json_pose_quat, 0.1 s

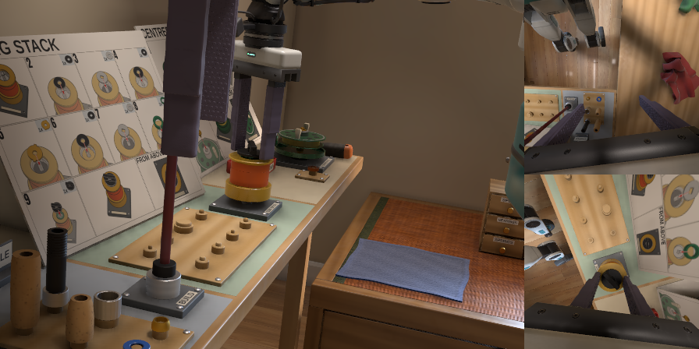R 470 -379 106, 0 0 -100, 80 -60 0, 54. L 454 238 264, 0 0 -100, 0 100 0, 128. Base. Camera 355 807 380, 8 -96 -26, -99 -11 10
{"right": {"position": [0.470, -0.379, 0.106], "rotation": [0.000, 0.895, 0.446, 0.001], "gripper": 0.054}, "left": {"position": [0.454, 0.238, 0.264], "rotation": [0.000, -0.001, 1.000, 0.000], "gripper": 0.128}, "base": [0.000, 0.000, 0.000]}

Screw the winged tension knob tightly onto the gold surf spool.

{"right": {"position": [0.470, -0.379, 0.107], "rotation": [0.000, 0.769, 0.639, 0.001]}, "left": {"position": [0.454, 0.238, 0.265]}}
